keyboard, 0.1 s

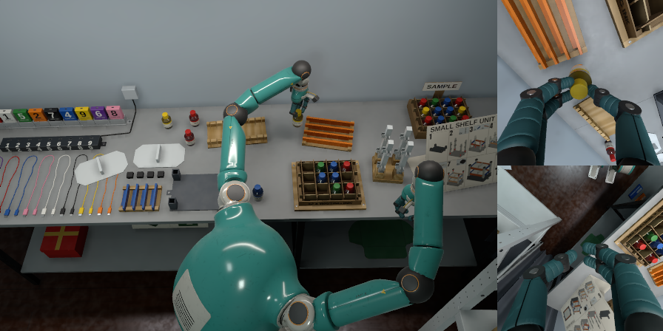R 440 1240 647, 0 100 -1, -70 1 71, 8, tips 0 -13 145, 12 11 146, -12 12 146. L 136 1370 1211, -1 100 1, -58 0 -81, 17, tips 0 18 145, 12 -17 147, -12 -16 147. Base. Camera 1551, -4 82 57, 100 5 0

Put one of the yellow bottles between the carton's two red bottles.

L> d13 s19 e1 x15
